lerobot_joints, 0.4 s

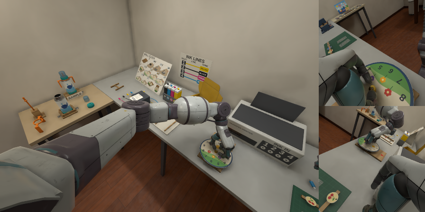R joints 95 65 -102 63 136 -75 -92, 654 -558 138, -11 4 -99, 18 98 2, 27, tips 22 25 153, 22 90 155, 9 54 93. L joints 78 11 -82 66 102 -80 -76, 628 -123 39, -10 10 -99, 61 79 2, 9, tips 24 -38 133, 26 -79 136, 9 -55 92. Torso joints 533. Base. Camera 151 33 718, 69 29 -66, 39 -92 0
{"right_j1.pos": 95.3, "right_j2.pos": 64.8, "right_j3.pos": -101.5, "right_j4.pos": 62.8, "right_j5.pos": 135.7, "right_j6.pos": -75.3, "right_j7.pos": -92.5, "right_grip.pos": 23, "right_thumb_x.pos": 21.6, "right_thumb_y.pos": 25.0, "right_thumb_z.pos": 153.4, "right_index_x.pos": 21.8, "right_index_y.pos": 90.4, "right_index_z.pos": 154.8, "right_middle_x.pos": 9.0, "right_middle_y.pos": 54.0, "right_middle_z.pos": 92.7, "left_j1.pos": 78.1, "left_j2.pos": 11.2, "left_j3.pos": -82.0, "left_j4.pos": 66.0, "left_j5.pos": 102.3, "left_j6.pos": -79.7, "left_j7.pos": -76.5, "left_grip.pos": 7, "left_thumb_x.pos": 24.1, "left_thumb_y.pos": -37.7, "left_thumb_z.pos": 133.4, "left_index_x.pos": 25.9, "left_index_y.pos": -79.2, "left_index_z.pos": 135.9, "left_middle_x.pos": 9.0, "left_middle_y.pos": -54.5, "left_middle_z.pos": 92.2, "t1.pos": 532.9, "forward.pos": 0.0, "left.pos": 0.0, "turn_left.pos": 0.0}

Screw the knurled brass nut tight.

{"right_j1.pos": 95.2, "right_j2.pos": 64.7, "right_j3.pos": -101.5, "right_j4.pos": 62.7, "right_j5.pos": 135.8, "right_j6.pos": -75.3, "right_j7.pos": -92.5, "right_grip.pos": 23, "right_thumb_x.pos": 21.7, "right_thumb_y.pos": 24.9, "right_thumb_z.pos": 153.4, "right_index_x.pos": 21.7, "right_index_y.pos": 90.2, "right_index_z.pos": 154.8, "right_middle_x.pos": 8.9, "right_middle_y.pos": 54.0, "right_middle_z.pos": 92.8, "left_j1.pos": 74.5, "left_j2.pos": 23.0, "left_j3.pos": -81.5, "left_j4.pos": 84.8, "left_j5.pos": 86.6, "left_j6.pos": -53.5, "left_j7.pos": -29.2, "left_grip.pos": 7, "left_thumb_x.pos": 24.0, "left_thumb_y.pos": -37.8, "left_thumb_z.pos": 133.4, "left_index_x.pos": 25.8, "left_index_y.pos": -79.1, "left_index_z.pos": 135.9, "left_middle_x.pos": 8.9, "left_middle_y.pos": -54.5, "left_middle_z.pos": 93.2, "t1.pos": 532.8, "forward.pos": -0.1, "left.pos": -0.1, "turn_left.pos": 0.0}
